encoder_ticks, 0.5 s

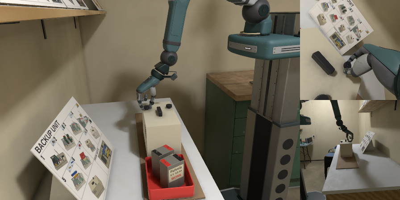R joints 0 55 113 -25 -2, 584 17 185, 1 -2 -100, 100 4 1, 10, tips 13 30 125, 17 64 126, 6 44 70. Torso joints 952. Camera 785 1007 587, -20 -92 -35, -97 23 -5
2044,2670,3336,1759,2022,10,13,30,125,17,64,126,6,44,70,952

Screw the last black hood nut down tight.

2044,2670,3337,1759,2022,16,9,26,124,22,68,125,6,44,69,952
